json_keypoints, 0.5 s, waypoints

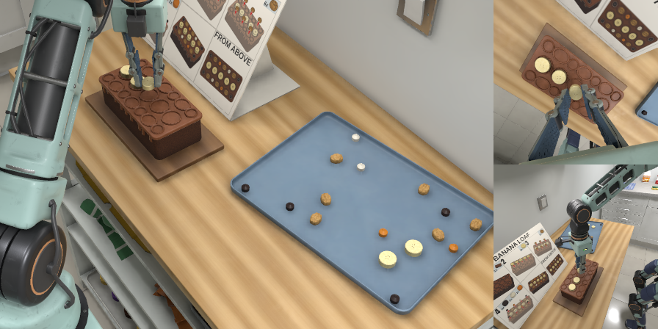R 452 406 134, 0 0 -100, 79 -62 0, 25. Base. Camera -61 -625 1066, 41 56 -72, 81 -59 0
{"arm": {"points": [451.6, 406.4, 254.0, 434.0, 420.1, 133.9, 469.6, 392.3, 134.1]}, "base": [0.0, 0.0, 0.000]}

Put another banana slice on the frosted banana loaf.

{"arm": {"points": [450.7, 408.3, 250.6, 433.5, 422.0, 130.6, 467.8, 394.4, 130.6]}, "base": [-0.1, 0.7, 0.000]}
